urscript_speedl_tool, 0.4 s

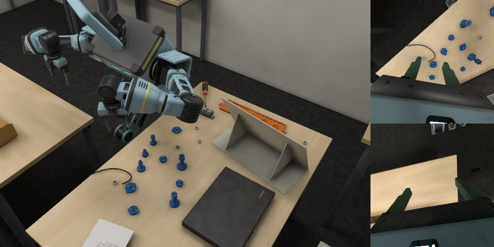R -608 939 1313, 0 100 0, 81 0 -58, 110. L -272 920 943, 0 100 0, 100 0 6, 53. Base. Camera 1898, 0 69 73, 100 0 0

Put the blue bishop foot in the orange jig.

speedl(in_tool([0.000, 0.000, 0.000, 0.00, 0.00, 0.00]), a=5) # right
rq_move(0) # right
speedl(in_tool([-0.210, 0.043, 0.094, 0.01, 0.00, -1.12]), a=5) # left
rq_move(200) # left
set_base([0.000, 0.000, 0.000])
